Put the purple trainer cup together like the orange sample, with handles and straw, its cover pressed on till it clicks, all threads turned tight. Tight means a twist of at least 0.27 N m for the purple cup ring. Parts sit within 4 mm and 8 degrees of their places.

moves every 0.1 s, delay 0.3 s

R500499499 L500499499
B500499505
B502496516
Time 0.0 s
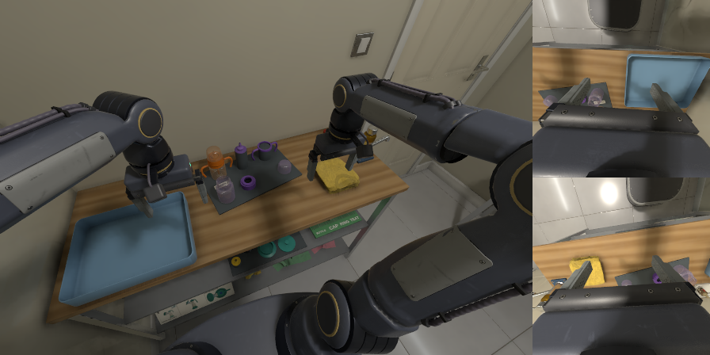C548 R543608351500600500405500468110e567534278 L448601319500600500405500468110e423532245

B503491532
B505487547
B506484559
B507482567
B507481571
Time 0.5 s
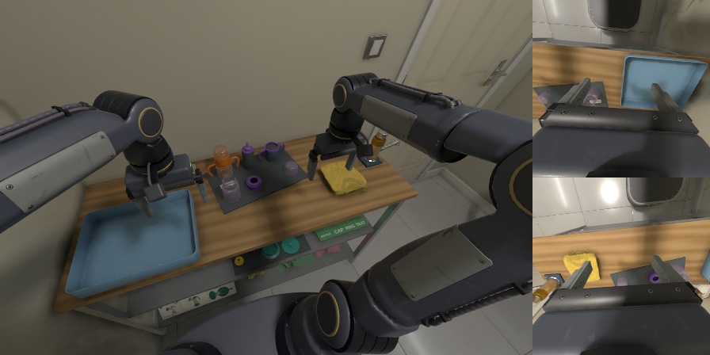C548 R543608352500600500405500468110e567534277 L449601319500600500405500468110e423532246

B508482571
B507483566
B506486553
B504489542
B503493526
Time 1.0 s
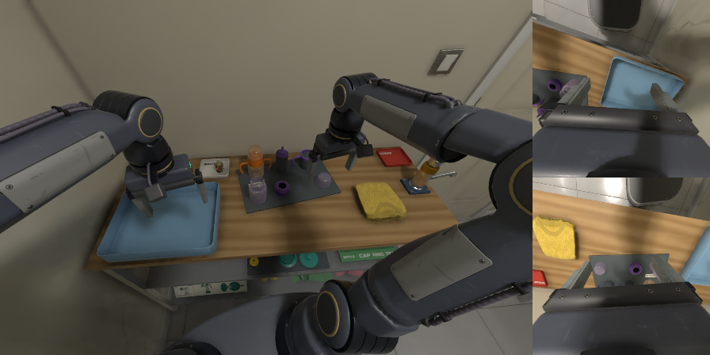C548 R543608352500600500405500468110e567534276 L448601319500600500405500468110e422532247

L499500498
hold
hold
hold
hold
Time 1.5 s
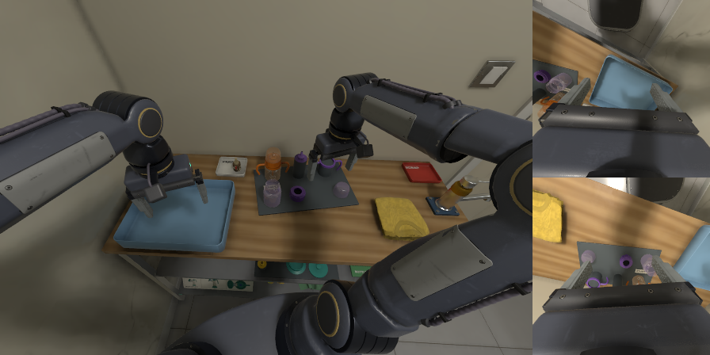C548 R543608351500600500405500468110e567534278 L449601318500600500405500468110e423532245

hold
Le496501502
Le492503503
Le491503503
Le491503503
Le490503503
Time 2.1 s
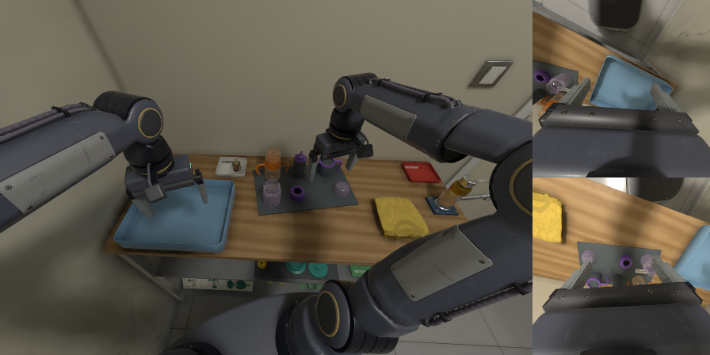C548 R543608352500600500405500468110e567534278 L448601319500600500405500468110e422532246

Le490504504
Le490504504
R500500500500500500476 L501500499500499499482e491504505
R503504507 L507507503500495496500e493504508
R506509516500499500500 L515517508500489491500
